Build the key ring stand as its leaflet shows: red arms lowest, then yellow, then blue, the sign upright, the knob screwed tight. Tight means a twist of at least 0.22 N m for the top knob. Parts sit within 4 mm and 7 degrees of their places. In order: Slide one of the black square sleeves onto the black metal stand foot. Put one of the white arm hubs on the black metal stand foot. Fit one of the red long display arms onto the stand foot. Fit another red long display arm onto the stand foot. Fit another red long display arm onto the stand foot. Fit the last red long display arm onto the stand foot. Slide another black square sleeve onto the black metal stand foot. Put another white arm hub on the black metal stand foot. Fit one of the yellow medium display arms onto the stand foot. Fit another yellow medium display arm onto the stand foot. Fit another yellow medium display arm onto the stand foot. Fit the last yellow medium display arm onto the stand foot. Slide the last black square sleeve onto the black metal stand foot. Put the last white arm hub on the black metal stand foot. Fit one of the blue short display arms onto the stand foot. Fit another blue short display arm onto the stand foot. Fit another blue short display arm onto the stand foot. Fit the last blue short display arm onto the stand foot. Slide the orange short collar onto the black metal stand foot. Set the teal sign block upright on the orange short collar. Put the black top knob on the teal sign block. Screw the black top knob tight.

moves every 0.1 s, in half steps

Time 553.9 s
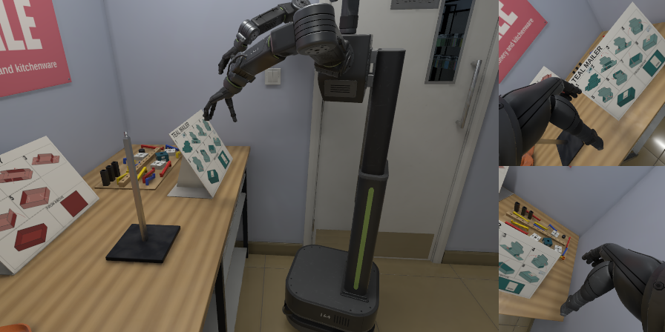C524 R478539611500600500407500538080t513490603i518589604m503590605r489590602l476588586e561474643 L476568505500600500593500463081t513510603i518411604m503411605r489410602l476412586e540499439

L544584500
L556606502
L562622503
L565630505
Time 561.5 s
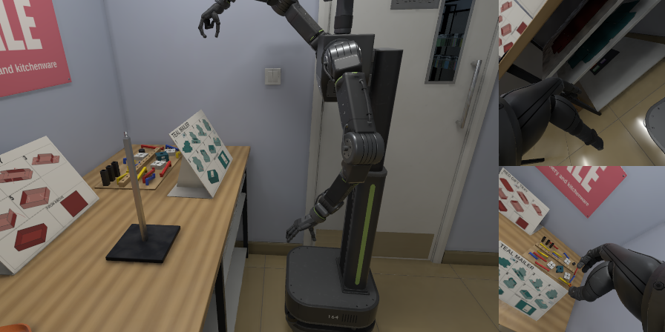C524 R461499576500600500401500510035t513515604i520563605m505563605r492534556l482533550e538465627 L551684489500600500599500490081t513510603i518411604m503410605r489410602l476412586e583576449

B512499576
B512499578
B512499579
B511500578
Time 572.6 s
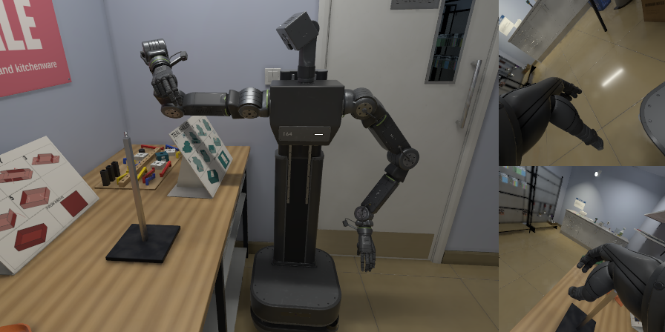C524 R448544465537591480509476403036t513515604i520563605m505564605r492534556l482533550e425562549 L618726504500600500510500600081t513510603i518411604m503410605r489410602l476412586e658618536

R400508569502512490500e513494582 Le500500500
R385512580502514488500e519486593 Le500500502
R380512587504518489500e523476594 Le500500500
R382516588505520487500e527470584
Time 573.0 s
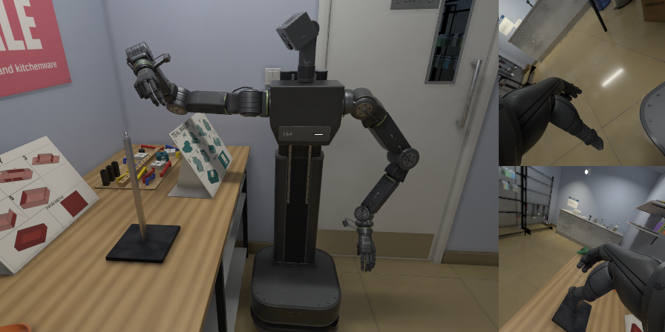C524 R431546477542588478500476403036t513515604i520563605m505564605r492534556l482533550e428561563 L618726504500600500510500600081t513510603i518411604m503410605r489410602l476412586e658618536

R388518585507522487500e528466577
R402518575506520489500e527462562
R417518564506520491500e525460551
R445512545503514494500e520470536
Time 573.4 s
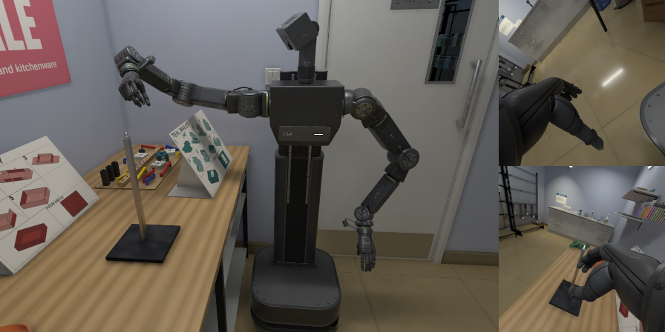C524 R415549490546586476488479403036t513515604i520563605m505564605r492534556l482533550e432556574 L618726504500600500510500600081t513510603i518411604m503410605r489410602l476412586e658618536

hold
hold
hold
hold
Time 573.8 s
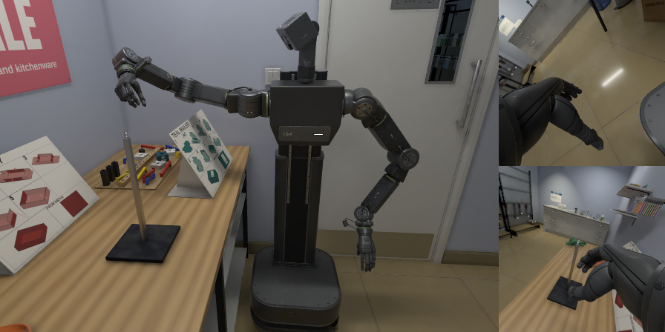C524 R411550493546585475484480403036t513515604i520563605m505564605r492534556l482533550e434553577 L618726504500600500510500600081t513510603i518411604m503410605r489410602l476412586e658618536

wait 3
R505498497
hold
R505498497
R504500499
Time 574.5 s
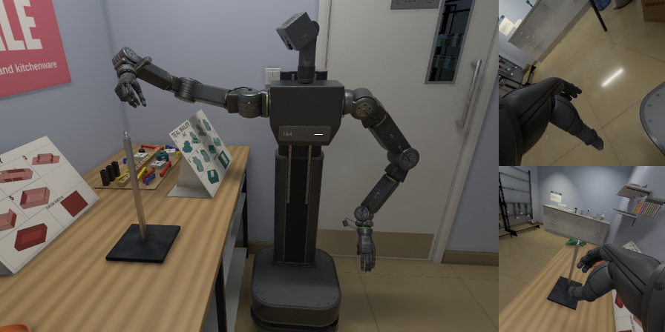C524 R411550492546585475484480403036t513515604i520563605m505564605r492534556l482533550e434553576 L618726504500600500510500600081t513510603i518411604m503410605r489410602l476412586e658618536

hold
hold
hold
R481506517503506496500e508486512
R457514537503514493500e514470521
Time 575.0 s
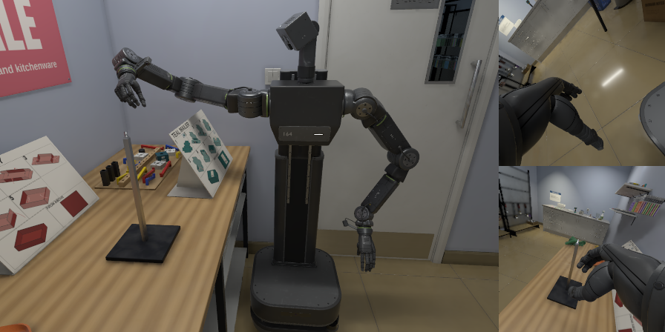C524 R410551493546585475482481403036t513515604i520563605m505564605r492534556l482533550e434553577 L618726504500600500510500600081t513510603i518411604m503410605r489410602l476412586e658618536

R430524560506522489500e523464531
R412532577506530489500
R403540585508536487500
R402546589510540488500
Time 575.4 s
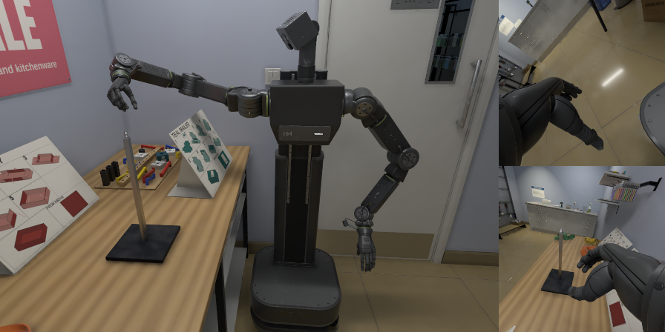C524 R396556505548582470466486407036t513515604i520563605m505564605r492534556l482533550e437549581 L618726504500600500510500600081t513510603i518411604m503410605r489410602l476412586e658618536

R404550590513544486500
R408554591513546486500
R414558588512548488500
R421562585512548490500
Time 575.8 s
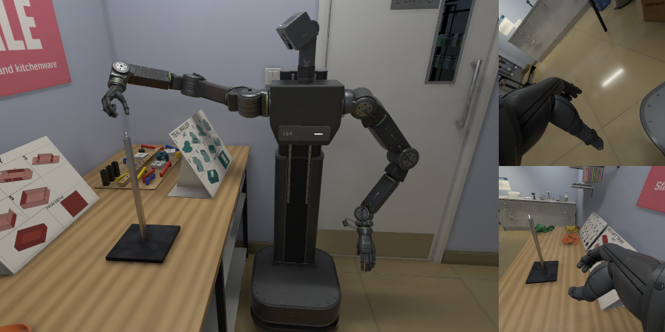C524 R381565519546581463443495418036t513515604i520563605m505564605r492534556l482533550e439549584 L618726504500600500510500600081t513510603i518411604m503410605r489410602l476412586e658618536

R428564580512548490500
R433566577512550492500
R437568574511550494500
R440570570513550494500
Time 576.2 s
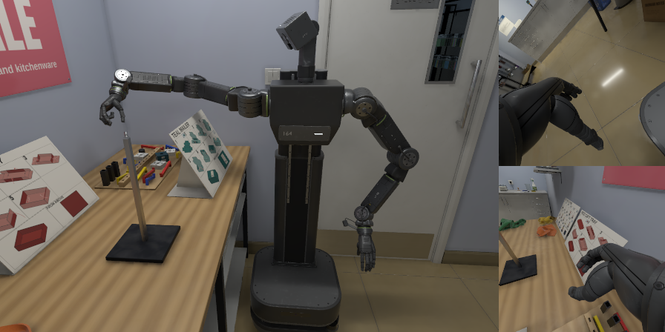C524 R370575532540581456423503436036t513515604i520563605m505564605r492534556l482533550e440551586 L618726504500600500510500600081t513510603i518411604m503410605r489410602l476412586e658618536

R443572567513550496500
R445574563513550498500
R448578559510550500500
R451580556510550502500
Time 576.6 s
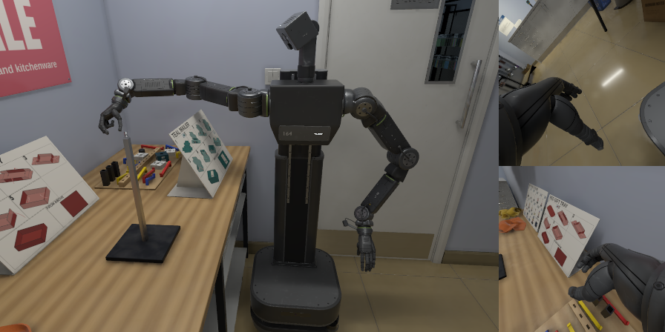C524 R361588542529583451409507459036t513515604i520563605m505564605r492534556l482533550e442553589 L618726504500600500510500600081t513510603i518411604m503410605r489410602l476412586e658618536

R452584552512550502500
R450586550511550504500
R449588545513548508500
R450586539512546510500
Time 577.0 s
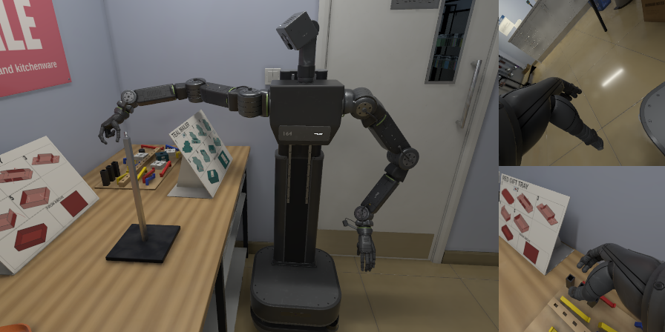C524 R352602550514586450401507485036t513515604i520563605m505564605r492534556l482533550e442555590 L618726504500600500510500600081t513510603i518411604m503410605r489410602l476412586e658618536

R451580532512542512500
R457572524512536512500
R462558517510528510500
R470546511508520510500
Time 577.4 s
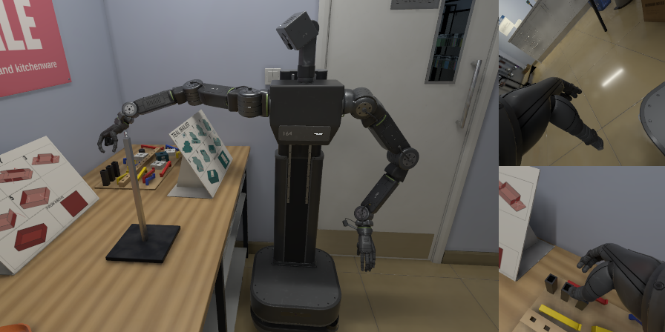C524 R345613555500589454400502505036t513515604i520563605m505564605r492534556l482533550e440557587 L618726504500600500510500600081t513510603i518411604m503410605r489410602l476412586e658618536

R481528505507512507500
hold
hold
hold
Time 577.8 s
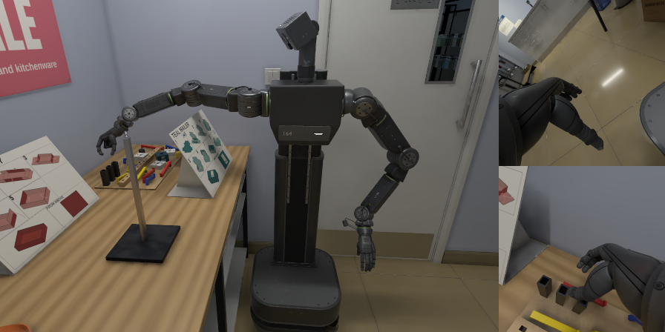C524 R343616556496590456400500508036t513515604i520563605m505564605r492534556l482533550e439558586 L618726504500600500510500600081t513510603i518411604m503410605r489410602l476412586e658618536

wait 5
R500498498
hold
hold
R502498498
hold
hold
hold
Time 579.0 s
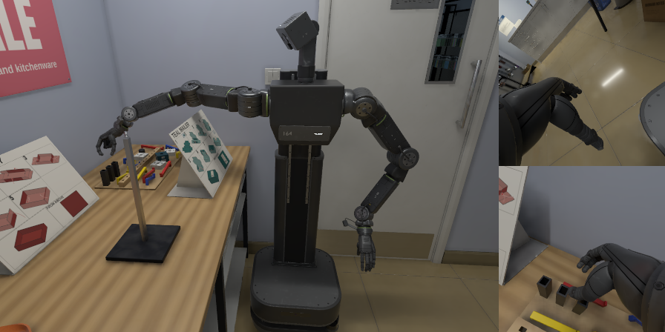C524 R342616555496590456400500508036t513515604i520563605m505564605r492534556l482533550e439558585 L618726504500600500510500600081t513510603i518411604m503410605r489410602l476412586e658618536

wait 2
R508512489e500494498
R514524482e500494498
R517538475500498500500e499500496
R519546475
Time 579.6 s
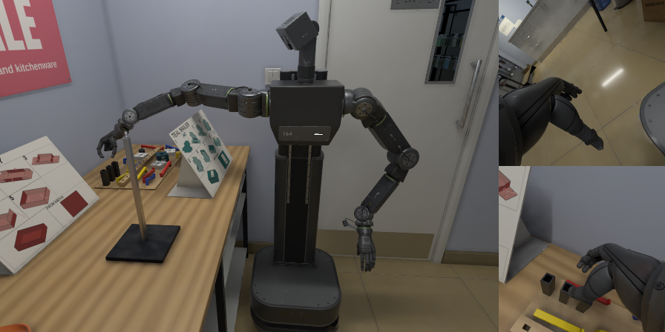C524 R344619553496590456400499508036t513515604i520563605m505564605r492534556l482533550e438558585 L618726504500600500510500600081t513510603i518411604m503410605r489410602l476412586e658618536

R516550479
R511552486
R508546491
R505538495
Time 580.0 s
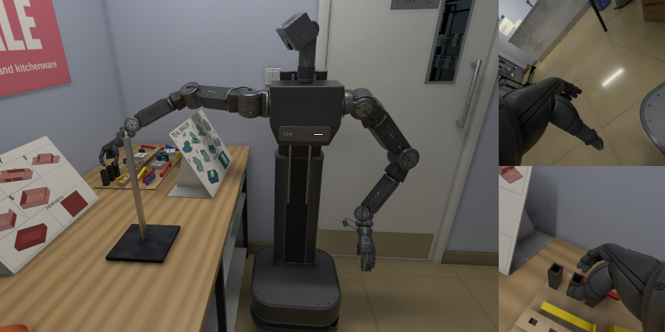C524 R346628550496590456400500508036t513515604i520563605m505564605r492534556l482533550e438561584 L618726504500600500510500600081t513510603i518411604m503410605r489410602l476412586e658618536

R502524498
R502512498
hold
hold
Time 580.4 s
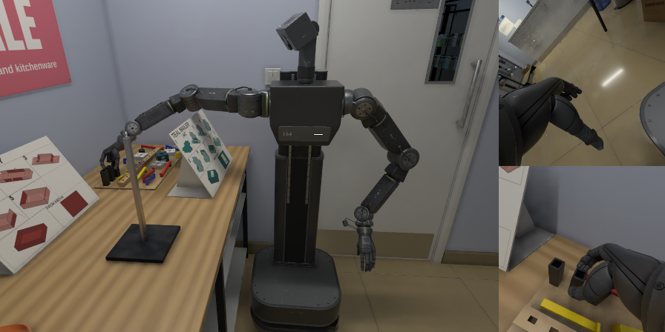C524 R346631550496590456400500508036t513515604i520563605m505564605r492534556l482533550e437563584 L618726504500600500510500600081t513510603i518411604m503410605r489410602l476412586e658618536

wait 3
R502498500
R502498502
hold
hold
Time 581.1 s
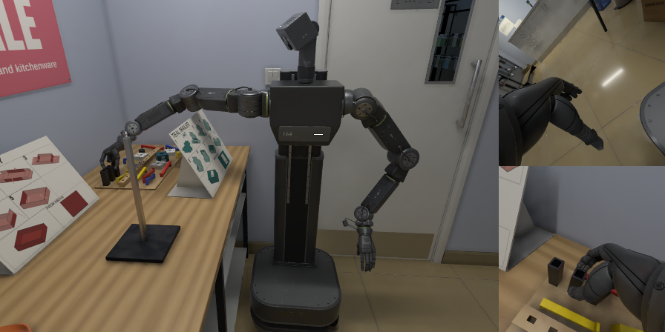C524 R346631551496590456400500508036t513515604i520563605m505564605r492534556l482533550e437563584 L618726504500600500510500600081t513510603i518411604m503410605r489410602l476412586e658618536

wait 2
Rt501510500i498492501m498490500
hold
Ri498491500
hold
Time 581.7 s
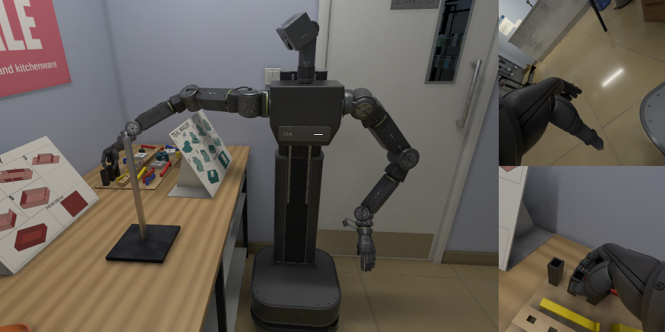C524 R346631551496590456400500508020t514523605i518556606m503555606r492534556l482533550e437563584 L618726504500600500510500600081t513510603i518411604m503410605r489410602l476412586e658618536

Rt500504500i500496499m500496499
Rt500506500i500495499m500495499
Rt500509499i500494498m500494498
Rt500511498i500493498
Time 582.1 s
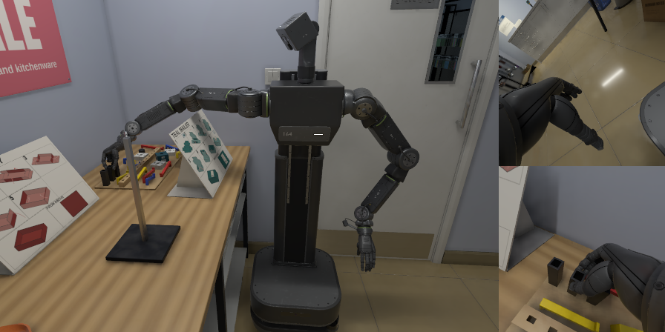C524 R346631551496590456400500508018t513523606i518554606m503554606r492534556l482533550e437563584 L618726504500600500510500600081t513510603i518411604m503410605r489410602l476412586e658618536

Rt501512496m500495497
Rt501514495i500493498
hold
hold
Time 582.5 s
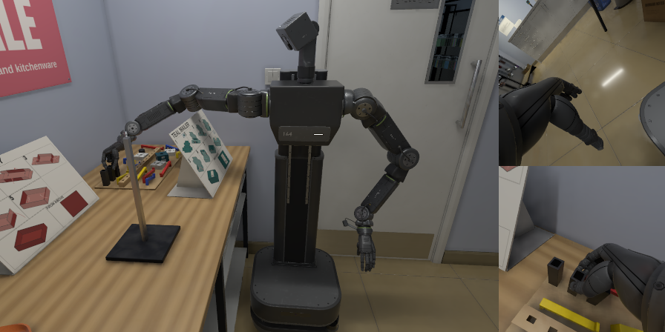C524 R346631551496590456400500508017t514524605i518554605m503553605r492534556l482533550e437563584 L618726504500600500510500600081t513510603i518411604m503410605r489410602l476412586e658618536

hold
R502476498
R502452498500498498500
R501418496498494491500
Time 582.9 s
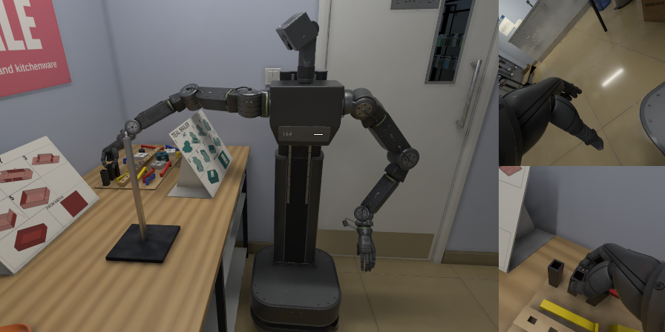C524 R346628550497590456400500507017t514524605i518554605m503554605r492534556l482533550e438561584 L618726504500600500510500600081t513510603i518411604m503410605r489410602l476412586e658618536

R498392489497486485500
R495374475494480478500
R492368454493476474500
R497374428493476474500
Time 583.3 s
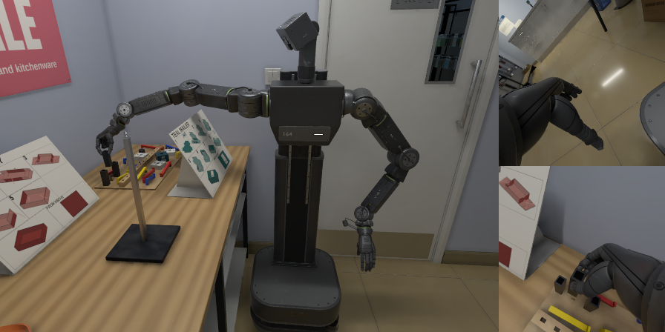C524 R345610547510589455401510499017t514524604i518554605m503554605r492534556l482533550e436557581 L618726504500600500510500600081t513510603i518411604m503410605r489410602l476412586e658618536

R505384407493478474500
R517400389494480477500
R529416379493482480500
R540430371495486483500e488466453
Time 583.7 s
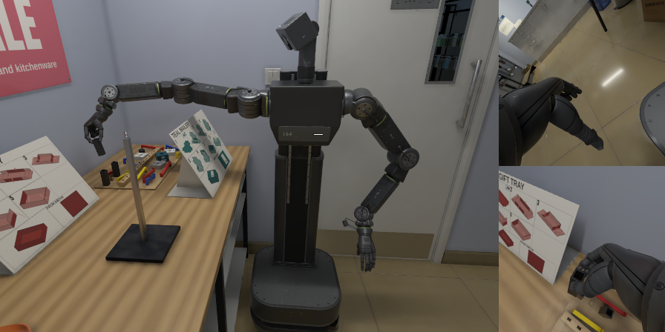C524 R346593532526585454403523487017t514524604i518554605m503554605r492534556l482533550e431552570 L618726504500600500510500600081t513510603i518411604m503410605r489410602l476412586e658618536

R551438369496490487500
R561444371498492489500
R569448372497494493500
R576450376499496496500
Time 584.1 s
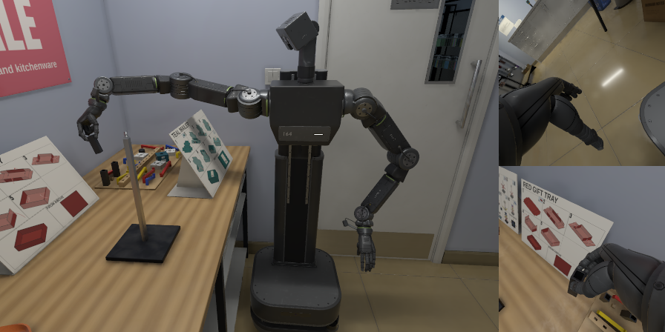C524 R355584511534583455406529482017t514524604i518554605m503554605r492534556l482533550e430546566 L618726504500600500510500600081t513510603i518411604m503410605r489410602l476412586e658618536

R582450377
R588450380
R591448383500502500500
R594448387500502502500
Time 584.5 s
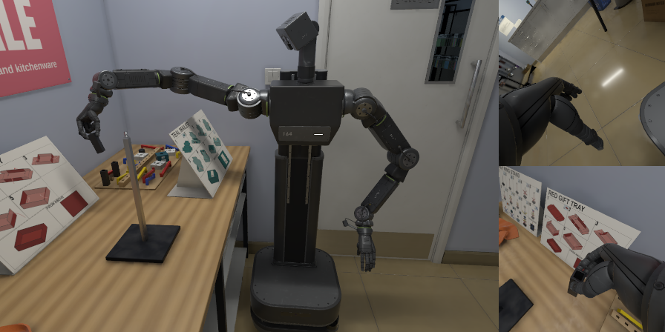C524 R367576492535582455406530482017t514524604i518554605m503554605r492534556l482533550e431541565 L618726504500600500510500600081t513510603i518411604m503410605r489410602l476412586e658618536

R596446392499504504500
R597444394499504504500
R599440396501506506500e503462462
R600438399501508506500e505458454
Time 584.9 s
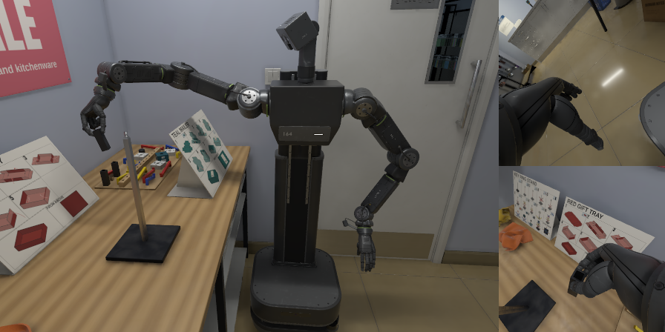C524 R382567474532584455405527484017t514524604i518554605m503554605r492534556l482533550e432535560 L618726504500600500510500600081t513510603i518411604m503410605r489410602l476412586e658618536

R600432401502508509500e508452447
R600428403502510511500e516442438
R597424406502510511500e525430429
R592420409502512513500
